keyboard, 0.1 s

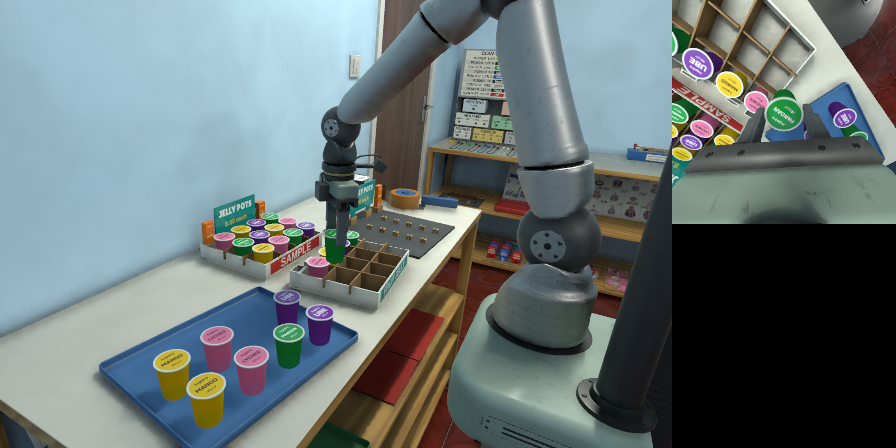R 13 342 850, 0 100 -1, 34 -1 -94, 53. Base. Camera 1262, 1 35 94, 100 -4 0

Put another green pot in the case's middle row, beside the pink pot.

> d4 f7 w5 x13
